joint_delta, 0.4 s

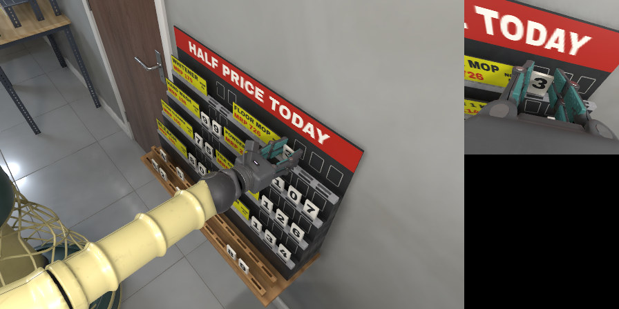R joints 105 19 67 82 -18 9 131, 982 189 398, 63 76 -18, 76 -65 -7, 39. Torso joints 655. Base. Camera 939 -358 989, -11 66 -74, 99 17 -1

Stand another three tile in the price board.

R496489502486502499499491 B500500500
